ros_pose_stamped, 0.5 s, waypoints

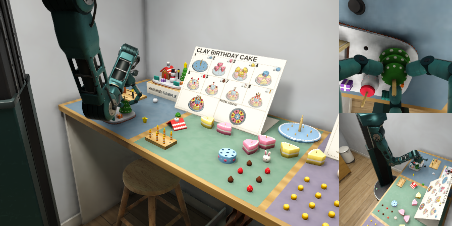R 240 337 51, 1 0 -100, 26 -96 0, 35, tips 0 -28 136, 22 12 136, -21 12 136. Base. Camera 100 -760 498, 27 87 -41, 96 -29 0
pose: {position: {x: 0.2401, y: 0.3368, z: 0.0511}, orientation: {x: 0.991, y: 0.133, z: 0.005, w: 0.002}}
gripper: {position: 0.0349}
thumb: {thumb_x: 0.0000, thumb_y: -0.0280, thumb_z: 0.1356}
index: {index_x: 0.0216, index_y: 0.0125, index_z: 0.1357}
middle: {middle_x: -0.0210, middle_y: 0.0121, middle_z: 0.1356}
base: {forward: 0.0000, left: 0.0000, turn_left: 0.000}

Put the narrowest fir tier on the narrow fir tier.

pose: {position: {x: 0.2401, y: 0.3369, z: 0.0512}, orientation: {x: 0.991, y: 0.133, z: 0.004, w: 0.002}}
gripper: {position: 0.0429}
thumb: {thumb_x: 0.0000, thumb_y: -0.0300, thumb_z: 0.1365}
index: {index_x: 0.0259, index_y: 0.0148, index_z: 0.1368}
middle: {middle_x: -0.0256, middle_y: 0.0146, middle_z: 0.1366}
base: {forward: 0.0002, left: 0.0000, turn_left: 0.000}
